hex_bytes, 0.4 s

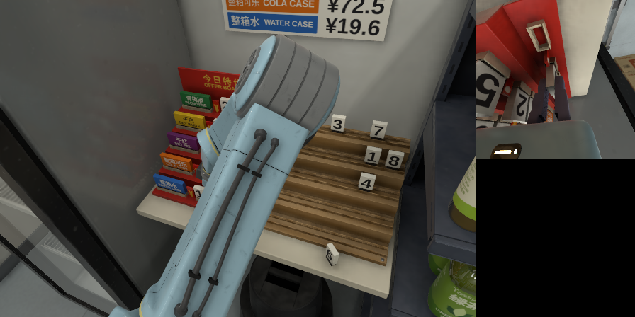R -133 616 527, -24 96 11, -41 1 -91, 11. Base. Camera 678, -7 69 72, 99 11 0

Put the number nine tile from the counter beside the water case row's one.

80B7FC823800800800B53800800800
